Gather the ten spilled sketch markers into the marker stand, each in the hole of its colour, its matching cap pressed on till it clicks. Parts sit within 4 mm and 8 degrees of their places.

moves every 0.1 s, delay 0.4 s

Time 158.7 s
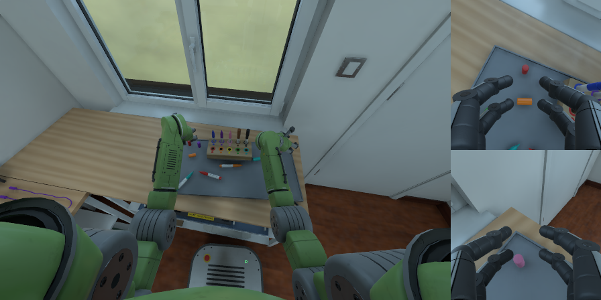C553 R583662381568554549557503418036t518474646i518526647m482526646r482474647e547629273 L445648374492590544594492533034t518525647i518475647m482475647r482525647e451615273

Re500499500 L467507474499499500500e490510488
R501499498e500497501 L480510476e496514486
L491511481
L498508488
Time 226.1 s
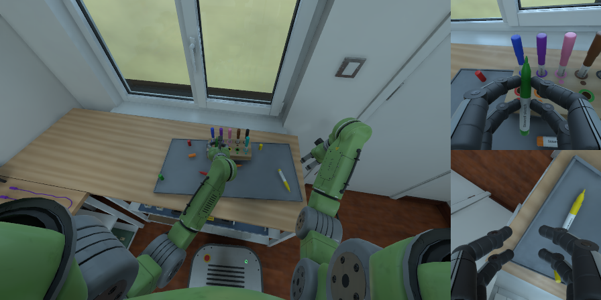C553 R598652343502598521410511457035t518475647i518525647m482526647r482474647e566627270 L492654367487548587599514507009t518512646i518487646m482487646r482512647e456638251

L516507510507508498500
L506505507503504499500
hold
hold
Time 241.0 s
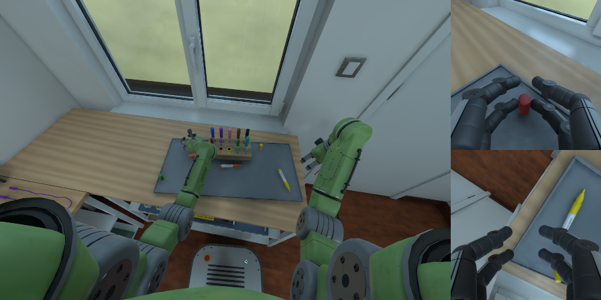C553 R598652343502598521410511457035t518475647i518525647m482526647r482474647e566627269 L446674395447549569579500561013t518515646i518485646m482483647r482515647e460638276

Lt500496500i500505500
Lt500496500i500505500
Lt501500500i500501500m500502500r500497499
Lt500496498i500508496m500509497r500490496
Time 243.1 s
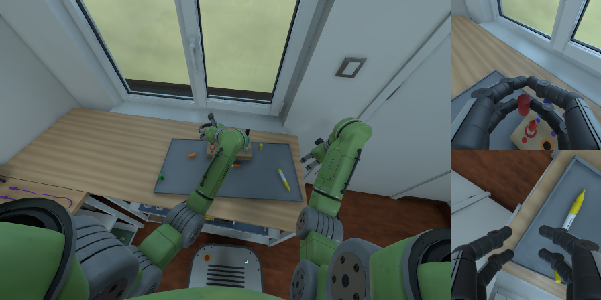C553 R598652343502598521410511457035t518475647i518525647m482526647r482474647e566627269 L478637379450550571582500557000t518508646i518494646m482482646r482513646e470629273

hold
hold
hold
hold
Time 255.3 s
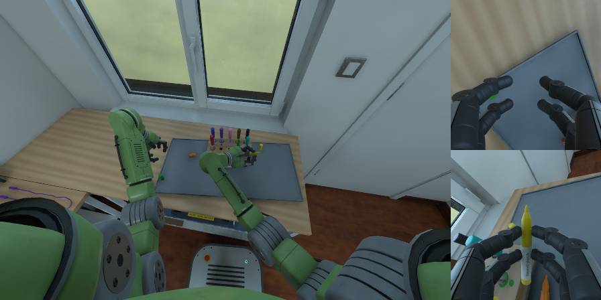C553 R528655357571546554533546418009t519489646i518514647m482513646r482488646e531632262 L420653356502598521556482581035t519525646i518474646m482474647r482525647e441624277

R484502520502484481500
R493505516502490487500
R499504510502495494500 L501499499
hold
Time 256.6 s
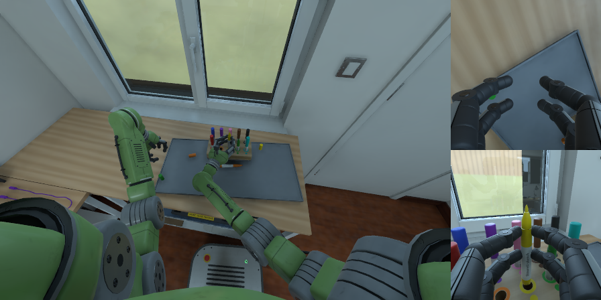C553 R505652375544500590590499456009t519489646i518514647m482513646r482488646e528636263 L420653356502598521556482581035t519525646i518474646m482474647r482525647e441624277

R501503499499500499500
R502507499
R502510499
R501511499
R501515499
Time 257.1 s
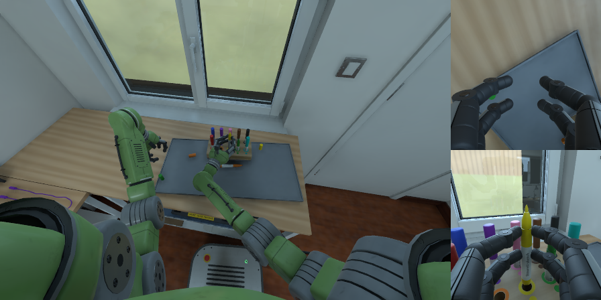C553 R505652376544500590590499456009t519489646i518514647m482513646r482488646e528636263 L420653356502598521556482581035t519525646i518474646m482474647r482525647e441624277

R501518499
R501516499
R501511499
R501505499
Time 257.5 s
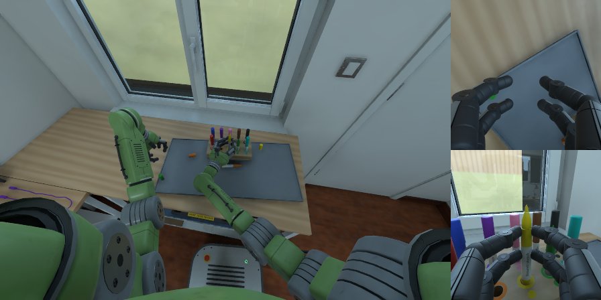C553 R505656376544500590590497456009t519489646i518514647m482513646r482488646e527636263 L420653356502598521556482581035t519525646i518474646m482474647r482525647e441624277

hold
R501500499
hold
hold
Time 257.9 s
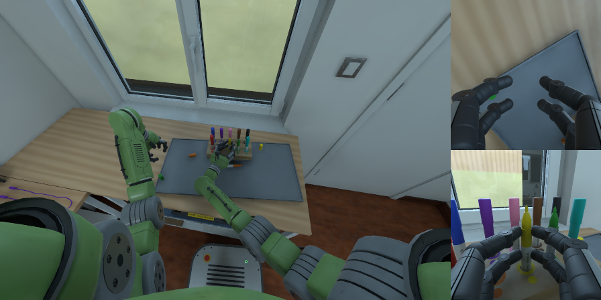C553 R505663376544500590590497456009t519489646i518514647m482513646r482488646e526637265 L420653356502598521556482581035t519525646i518474646m482474647r482525647e441624277

hold
R500499499
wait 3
R501500499t500508497i500487495m500487495r500512495
Rt500499500i500499500m500499500r500501500
Ri500501500m500501500r500499500
R500499497t500499500i500502500m500502500r500499500
R496498490t500499499i500502499m500502499r500498499
R493496482499501501500t500498499i500502499m500502499r500498499
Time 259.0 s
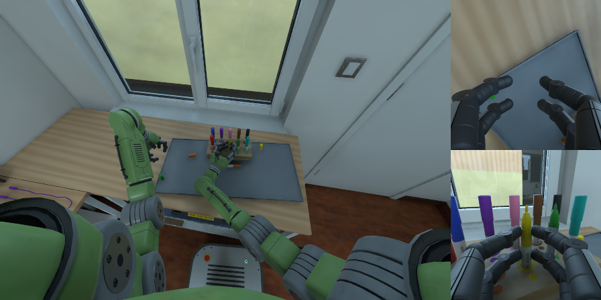C553 R505664376544500590590497456010t519488646i518514647m482513647r482487646e526637265 L420653356502598521556482581035t519525646i518474646m482474647r482525647e441624277

R493494477496505509500t500491500i500507500m500508500r500492500
R495492476492510519500t500491500i500507500r500492500
R498493479488515528500r500493501e497496498 Le501492497
R502496483485518533500t500497500
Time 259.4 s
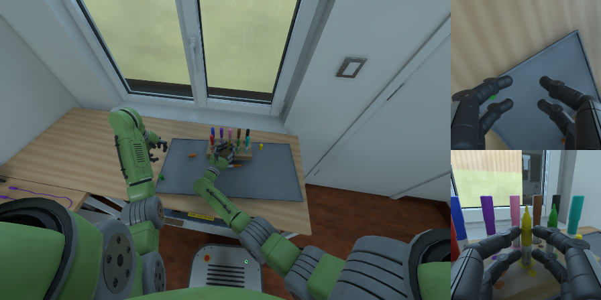C553 R504663373544501590590497456014t519486646i518517647m482516646r482485646e526637264 L420653356502598521556482581035t519525646i518474646m482474647r482525647e441624277

R504497487484519536500
R507499488483519536500
R509500489483519536500
R510501490483520536500
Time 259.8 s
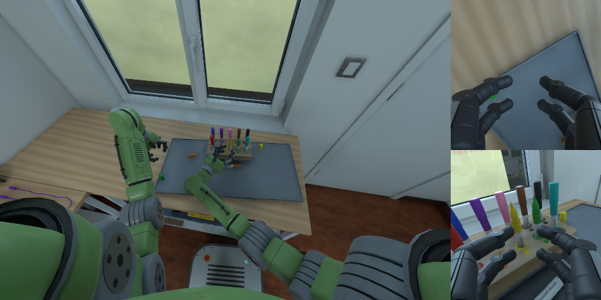C553 R503662364553527580579517442030t519477646i518523647m482523647r482478646e525636261 L420653356502598521556482581035t519525646i518474646m482474647r482525647e441622277

R511502491483520537500
R511504493484519536500
R510505494486517532500
R508506496488514526500
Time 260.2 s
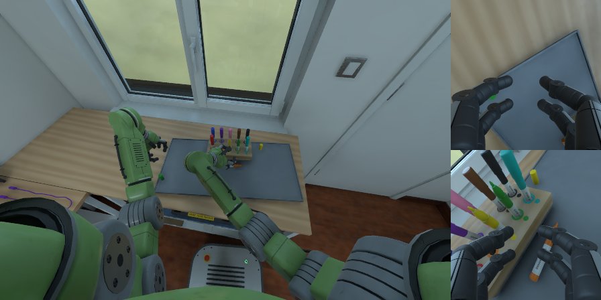C553 R505663358546571554545533417031t519477646i518524647m482523647r482477647e526631265 L420653356502598521556482581035t519525646i518474646m482474647r482525647e442622276

R506509497491510519500
R505511497494507512500
R503507498
Re504485496
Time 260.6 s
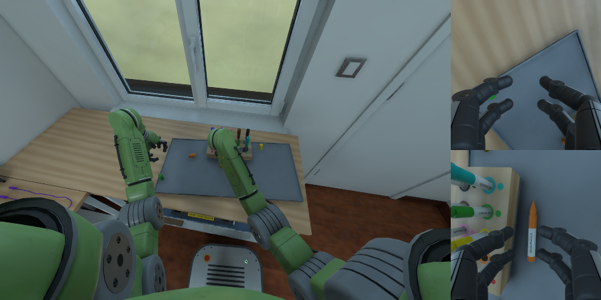C553 R508666355514595527506526404031t519477646i518524647m482523647r482477647e532628271 L420653356502598521556482581035t519525646i518474646m482474647r482525647e441622276

R501500499
hold
R501501500500500501500t500502500i500497500m500497500r500503500
R502513502t500504500i500495500m500495500r500505500
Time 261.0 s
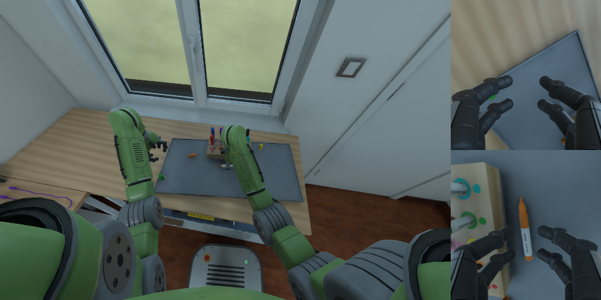C553 R509670354502598519494519402031t519477646i518524647m482523647r482477647e536630273 L420653356502598521556482581035t519525646i518474646m482474647r482525647e441622276

R502524505t500504500i500495500m500495500r500505500
R501524505501500500500t500504500i500495500m500495500r500505500
R501518503t500504500i500495500m500495500r500505500
R501511501t500504500i500495500m500495500r500505500
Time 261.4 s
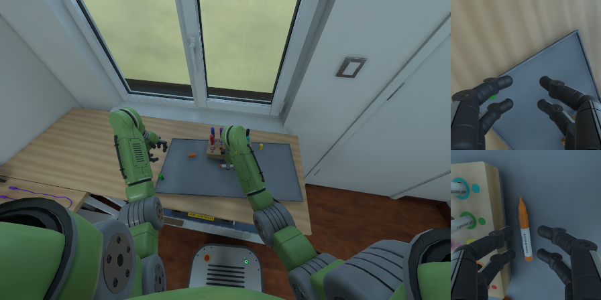C553 R509671354501598519494519402029t519478646i518523647m482522647r482478647e536629273 L420653356502598521556482581035t519525646i518474646m482474647r482525647e441622276

R501505500t500504500i500495500m500494500r500505500
Rt500504501i500495500m500494500r500506500
Rt500499500i500495500m500500499r500506500
Ri500495500r500501500
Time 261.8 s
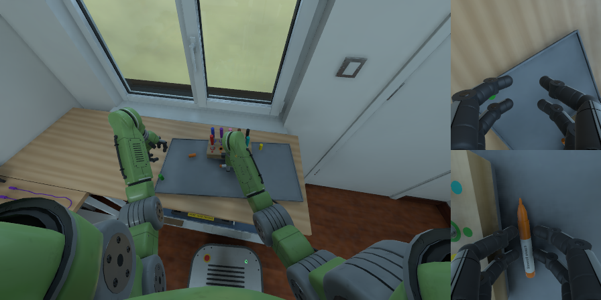C553 R509680356501598519494519402018t519483646i518517647m482516647r482484647e536632273 L420653356502598521556482581035t519525646i518474646m482474647r482525647e441622276

Rt500503499i500498499m500496499r500504499
R501501498t500510497i500489495m500486495r500513494
Rt500516494i500481490m500478491r500522489
R501500498t500519492i500475487m500473487r500527486
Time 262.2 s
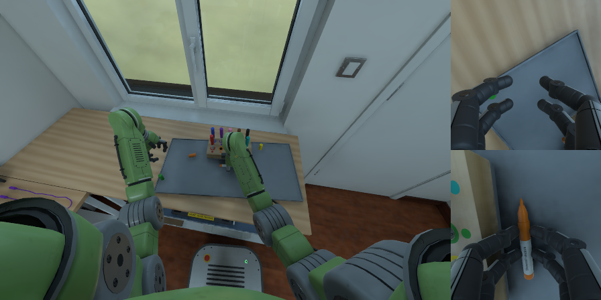C553 R509681357501598520494520402012t519484647i518512647m482515647r482487648e536632273 L420653356502598521556482581035t519525646i518474646m482474647r482525647e441622276

R501495497
R500487497501499499500
R496477499506494492500
R492472500511488482500
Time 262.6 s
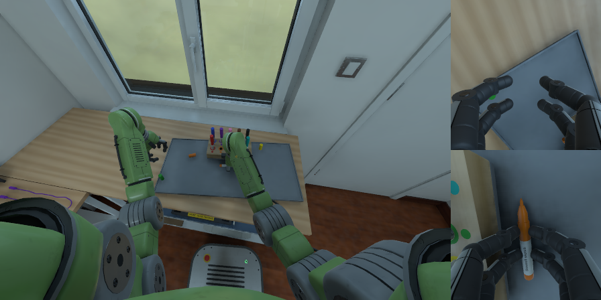C553 R509681356501598520494520402009t519486646i518511646m482513646r482488647e537632273 L420653356502598521556482581035t519525646i518474646m482474647r482525647e441622276

R488472503517483474500
R486475506521480469500
R485478508522478467500
R485479510522477467500
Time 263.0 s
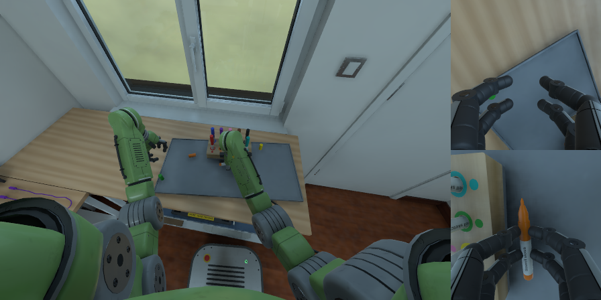C553 R508673356511595528506527404008t519487646i518511646m482513646r482488647e534631271 L420653356502598521556482581035t519525646i518474646m482474647r482525647e441622276

R486480513522477467500
R487483514523478467500
R488486514523478467500
R489489515522477468500
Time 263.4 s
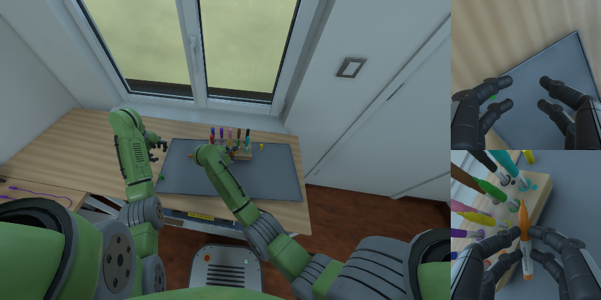C553 R503663360535574558545541421008t519487646i518511646m482513646r482488647e529632266 L420653356502598521556482581035t519525646i518474646m482474647r482525647e442622276

R492493514520479471500
R495497513517483476500
R498502513512488483500
R499505513507492490500
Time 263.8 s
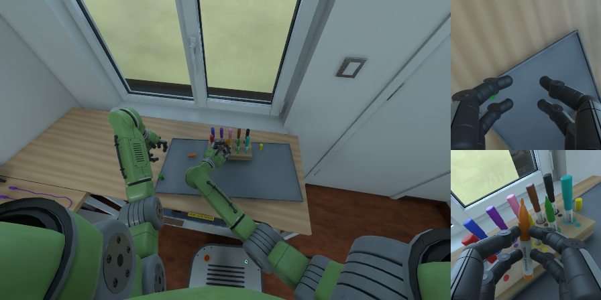C553 R497655367536531588584529455008t519487646i518511646m482513646r482488647e529637259 L420653356502598521556482581035t519525646i518474646m482474647r482525647e441622276

R501504508
R501501503501499499500
hold
hold
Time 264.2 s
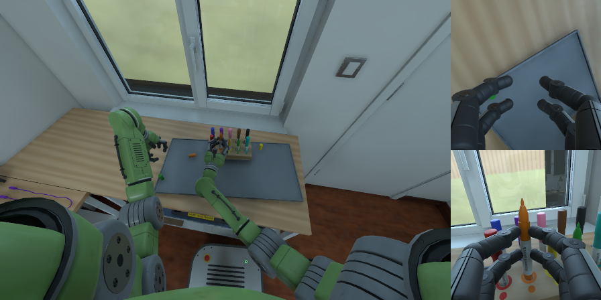C553 R494653374521502598598506479008t519487646i518511646m482513646r482488647e533641256 L420653356502598521556482581035t519525646i518474646m482474647r482525647e441622276

hold
hold
R502502499501500500500i500477488m500474486r500525487
R502505499
R502509499
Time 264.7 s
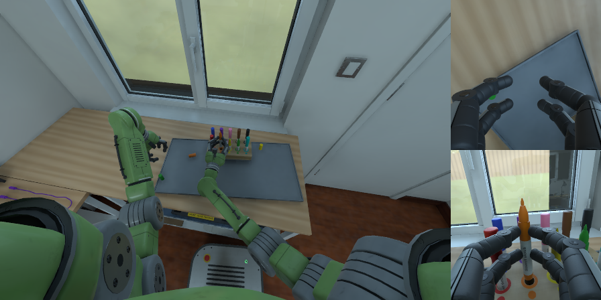C553 R494654376519500598598505481008t519487646i518511646m482513646r482488647e533641257 L420653356502598521556482581035t519525646i518474646m482474647r482525647e441622276

R501512499501500500500
R501515499
R501517499
R501516499
